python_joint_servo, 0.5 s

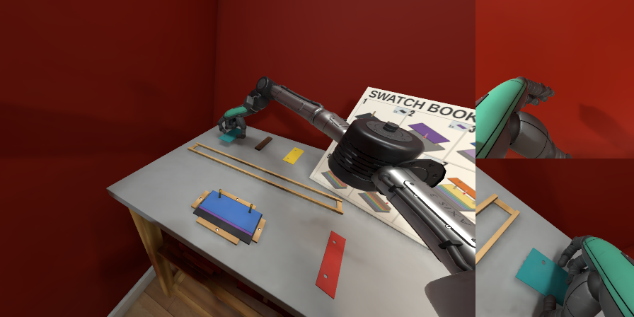R joints 118 26 -93 35 115 -64 -39, 782 -222 20, 0 -1 -100, 72 69 -1, 27, tips 16 18 107, 16 77 108, 6 44 66, -10 41 58, -21 40 53. L joints 109 124 -15 134 111 -87 109, 340 349 333, 72 -40 -57, -43 -90 9, 96, tips 15 12 123, 21 -106 124, 4 -106 125, -13 -107 122, -28 -104 102. Torso joints 77. Base. Head -20 14. Camera 257 -32 308, 75 -33 -57, -32 -94 13
right.servo_j([2.053, 0.458, -1.619, 0.615, 2.002, -1.122, -0.681])
right.gripper.move(0.027)
right.move_thumb(0.016, 0.018, 0.107)
right.move_index(0.016, 0.077, 0.108)
right.move_middle(0.006, 0.044, 0.066)
right.move_ring(-0.010, 0.041, 0.058)
right.move_little(-0.021, 0.040, 0.053)
left.servo_j([1.895, 2.166, -0.270, 2.336, 1.946, -1.522, 1.901])
left.gripper.move(0.096)
left.move_thumb(0.015, 0.012, 0.123)
left.move_index(0.021, -0.106, 0.124)
left.move_middle(0.004, -0.106, 0.125)
left.move_ring(-0.013, -0.107, 0.122)
left.move_little(-0.028, -0.104, 0.102)
torso.move(0.077)
base.move(0.000, 0.000, 0.000)
head.move(-0.350, 0.250)

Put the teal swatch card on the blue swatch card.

right.servo_j([2.163, 0.670, -1.694, 1.069, 1.861, -1.039, -0.271])
right.gripper.move(0.013)
right.move_thumb(0.016, 0.025, 0.106)
right.move_index(0.017, 0.070, 0.106)
right.move_middle(0.006, 0.045, 0.063)
right.move_ring(-0.010, 0.041, 0.057)
right.move_little(-0.021, 0.041, 0.051)
left.servo_j([1.896, 2.167, -0.270, 2.336, 1.946, -1.522, 1.901])
head.move(-0.348, 0.250)
